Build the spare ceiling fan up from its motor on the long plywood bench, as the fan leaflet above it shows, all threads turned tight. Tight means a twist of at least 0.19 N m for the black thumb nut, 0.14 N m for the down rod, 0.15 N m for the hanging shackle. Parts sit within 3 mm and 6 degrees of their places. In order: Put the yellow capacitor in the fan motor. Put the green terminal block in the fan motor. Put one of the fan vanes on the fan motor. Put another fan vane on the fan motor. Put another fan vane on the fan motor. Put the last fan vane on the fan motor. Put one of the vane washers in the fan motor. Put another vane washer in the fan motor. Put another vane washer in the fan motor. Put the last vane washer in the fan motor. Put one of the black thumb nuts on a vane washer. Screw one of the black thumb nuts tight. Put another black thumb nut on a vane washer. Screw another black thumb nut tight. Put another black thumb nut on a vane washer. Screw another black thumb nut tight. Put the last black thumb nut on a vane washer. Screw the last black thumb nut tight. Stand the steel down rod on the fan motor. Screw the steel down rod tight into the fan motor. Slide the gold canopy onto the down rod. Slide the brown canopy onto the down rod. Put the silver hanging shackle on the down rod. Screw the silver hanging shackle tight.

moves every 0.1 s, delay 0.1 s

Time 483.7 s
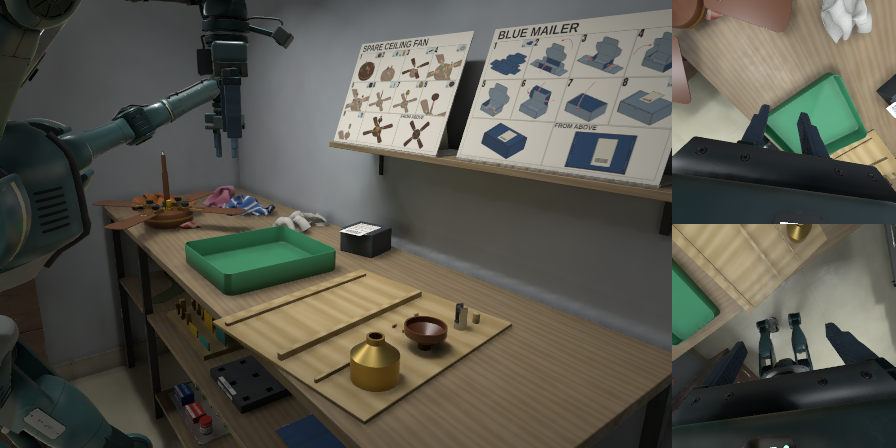C515 R460517440500600501528501404110e427473374 L415550621500600500597500476040e368523570

L517507470505509498500
L523510457507512498500
L528511450508514497505
L530512447508515497500
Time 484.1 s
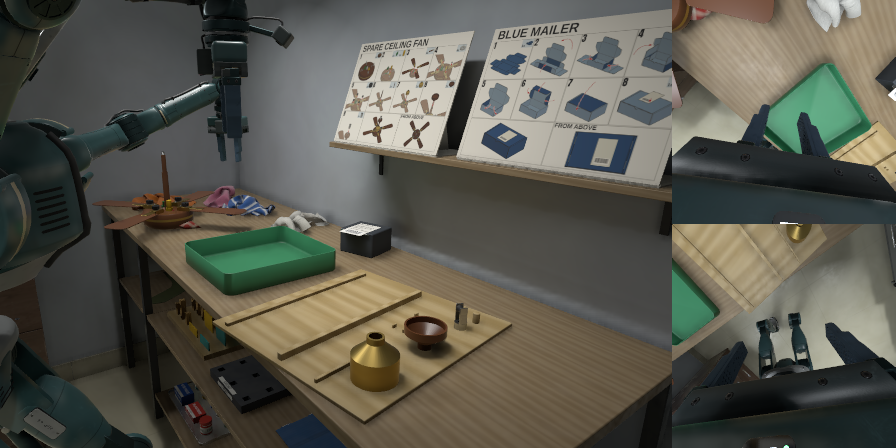C515 R460517440500600501528501404110e427473374 L423553607503600508593500463041e360529572

L530512446507515496500
L531512445507515495500e501502500
L531512445507515495500
L532512445507515495500
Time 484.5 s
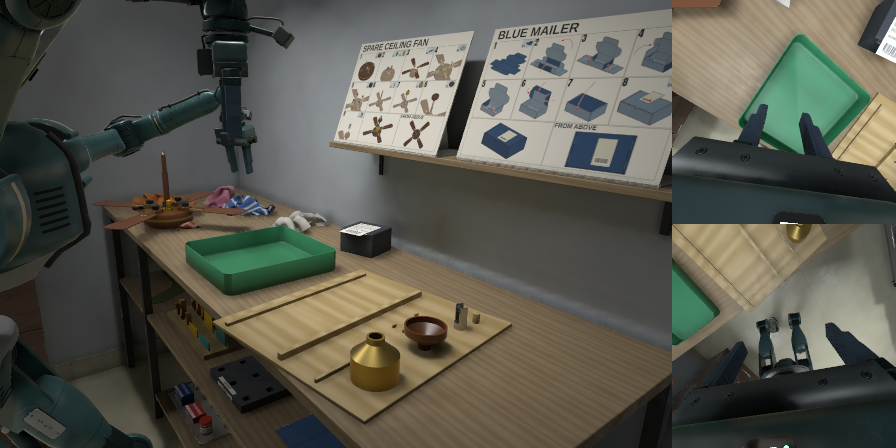C515 R460517440500600501528501404110e427473374 L434558588511598517584500446045e359531572

L532513445506516494500
L532512445506516493500
L532511445506515493500
L532511444505515493500e526499494
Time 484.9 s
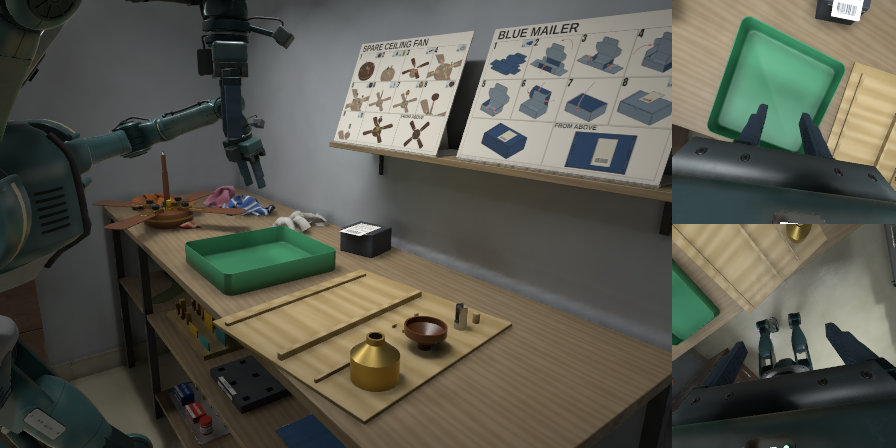C515 R460517440500600501528501404110e427473374 L449563561525594523568500426045e369532571

L532512444505515493500
L532511444505515492500
L531512444504515492500
L531511444504516492500
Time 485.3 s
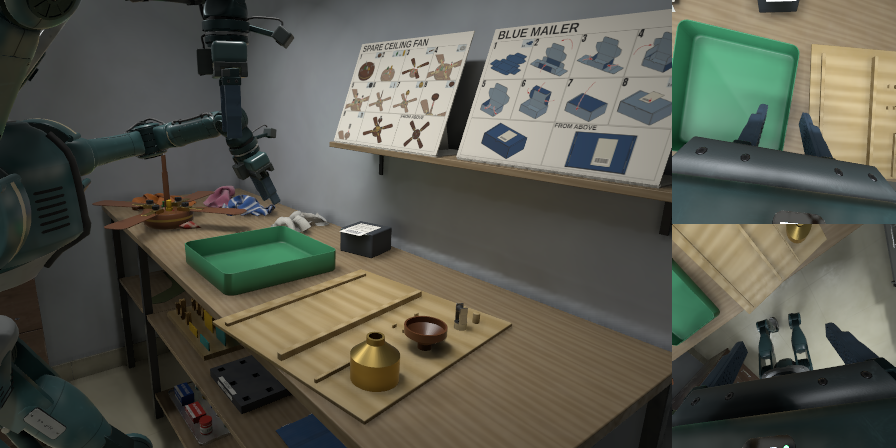C515 R460517440500600501528501404110e427473374 L463568537540589523550500413045e382533566

L531511444504516492500
L532511443503515491500
L532511443502515491500e534506478
L531511443502515491500e532505476
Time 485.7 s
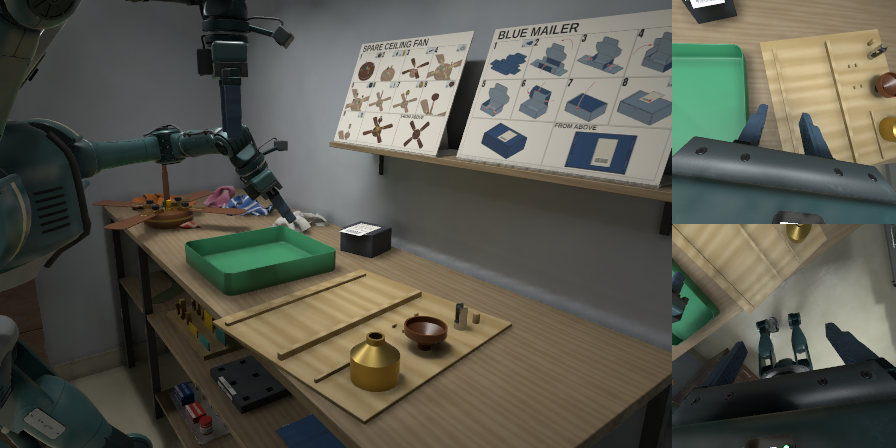C515 R460517440500600501528501404110e427473374 L476573513555582517529500404045e398536557

L531511443501515491500
L531511442501515491500
L531510442501515490500
L531510443500515490500
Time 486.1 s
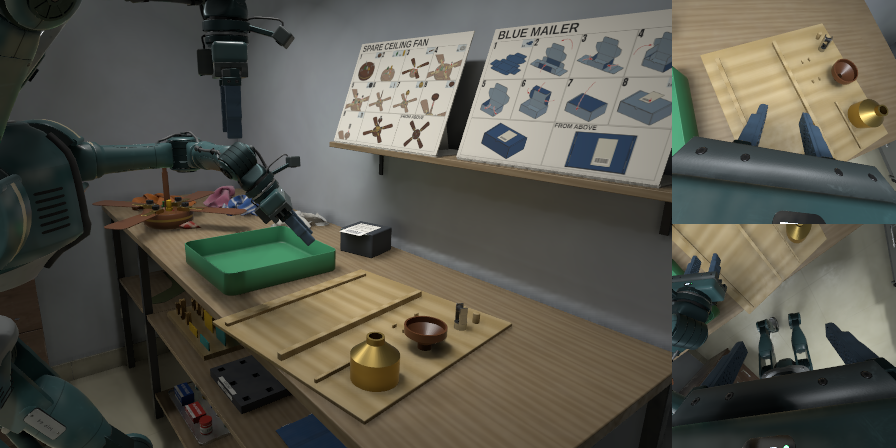C515 R460517440500600501528501404110e427473374 L489578489567574505507500400045e411540545

L531510443499515491500
L530511443499515491500
L530511442499516490500
L529510444498515491500
